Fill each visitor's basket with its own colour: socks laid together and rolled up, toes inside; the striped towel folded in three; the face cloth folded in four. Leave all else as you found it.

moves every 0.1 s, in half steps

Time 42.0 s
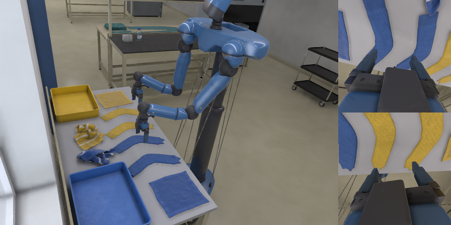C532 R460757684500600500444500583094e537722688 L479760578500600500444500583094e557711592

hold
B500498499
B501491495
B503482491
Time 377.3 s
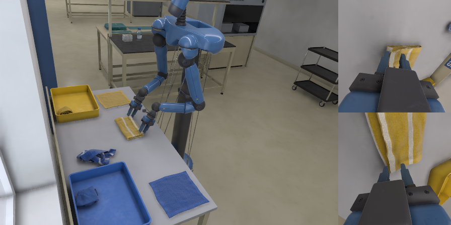C532 R447795691461589478422455456034e510730772 L477795639461590479422456456031e578727648

R537498519512500479503 L535498521512500479506
R531498514512500479500 L531498518512500479500
R524496508511500481509 L521496516509500481508
R514490499509500485500 L507490511509500483500
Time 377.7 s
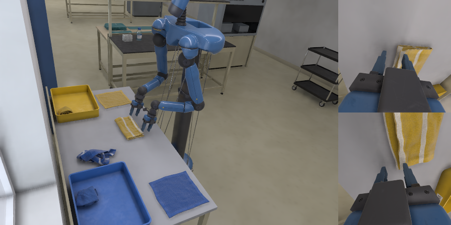C532 R454794693475596486416471453046e509730770 L483794643475596486416471454045e577728648

R505484490509500487504 L495484508507500486505
R499482488507500488500 L487480507505500490500
R497482488503500492500 L490484505505500492500
R498490494 L494490502
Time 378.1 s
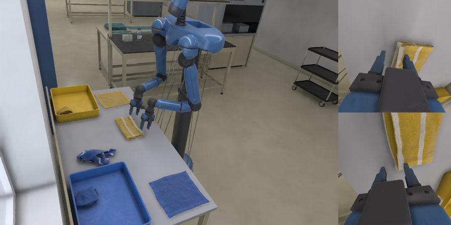C532 R454791691482598489415479452050e507732765 L480791644482598490414479452050e572730649

hold
hold
hold
R493504491502500498500 L488504497500500498500
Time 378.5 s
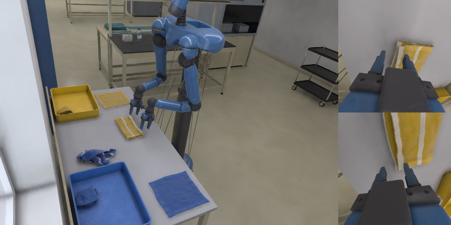C532 R454791691482598489415479452050e507732765 L480790644482598490414479453050e571730649

R483508485504500496503 L476510494502500496503
R476514478504500494500 L467514492504500494500
R474518476505500492504 L465518489505500492500
R481520485502500494500 L476520492503500492500
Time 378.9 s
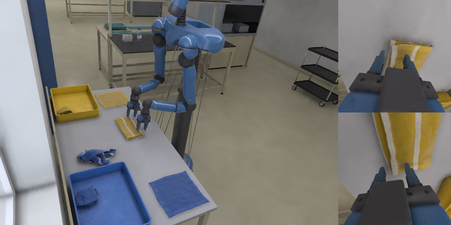C532 R449794686486599493414485452054e502734757 L473794642487599493414485452053e562732650

R492520493502500496500 L490522497
R500522498 L500524502502500498500
R502526500500500498500 L502524502
R502524502 L500522500
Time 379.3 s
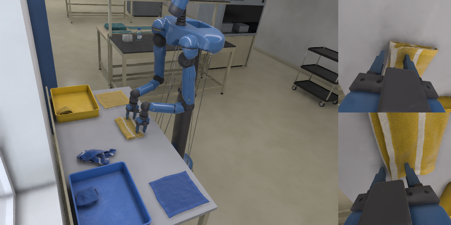C532 R448800686489599493414487451054e501734755 L473799642488599494413487452053e559733650

R500520500500500500495 L498520498500500500496
R498512498 L498512498
R496504498498500502488 L498504498498500502488
R494500498498500504500 L496502498498500504500
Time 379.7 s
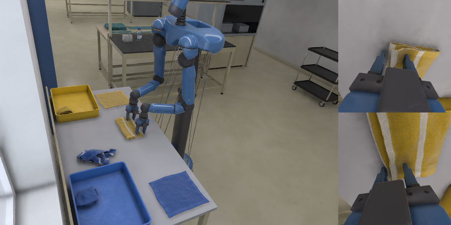C532 R448802685487599492414485452043e501734755 L472802641487599493413486452044e559733650

R494500498498500504490 L494502498498500504483
R494502498498500506490 L494500498498500506500
R494502498495500508490 L494500498495500508490
R496500498495500510500 L494502496495500510490
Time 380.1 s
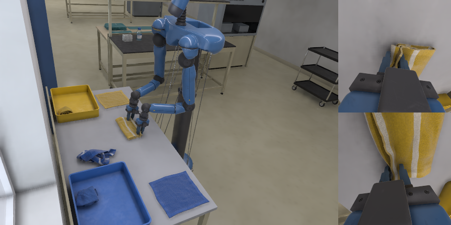C532 R446802685482598490415480452027e501734756 L471801641482598490414480452025e560733650

R496500498495500510490 L496502498495500510493
R494500496495500510500 L496500498495500510500
R494500498495500508493 L494500498495500508490
R494500498496500506500 L494500496495500508490
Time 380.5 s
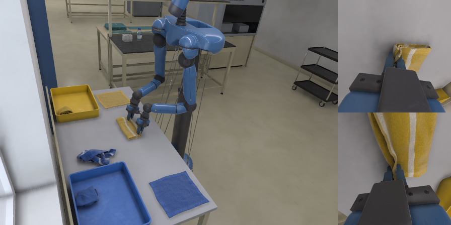C532 R446801684476596487416473453013e503733758 L470801640476596487416473453011e563732650

R494502498496500506494 L496502498496500506495
hold
R498500500500500504500 L500502498500500502500
hold
